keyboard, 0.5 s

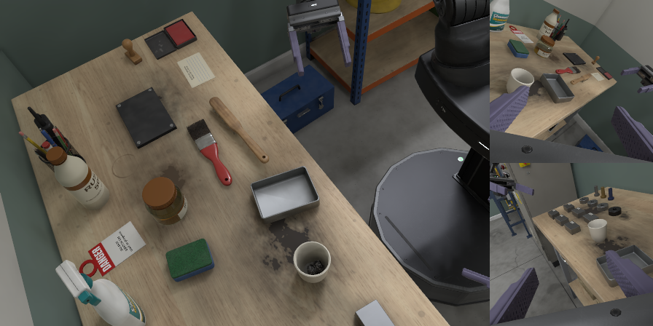R 66 695 683, 10 37 -92, -99 2 -11, 90. L 270 672 260, -79 28 54, 44 -36 82, 110. Camera 920, -13 83 54, 99 15 0

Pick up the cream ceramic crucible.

R> d3 f11 s74 i14 e13 l1
